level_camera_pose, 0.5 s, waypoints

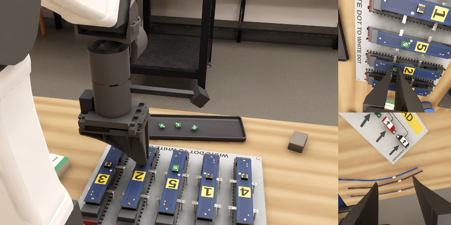R 502 318 483, -2 100 -2, -98 -2 19, 75. L -37 378 470, 1 100 2, -16 2 -99, 14. Camera 436, 1 53 85, 100 -1 0
R626579371498600498402498519075 L491594368501600502484502401014

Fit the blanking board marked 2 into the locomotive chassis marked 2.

L491594368501600502484502401029
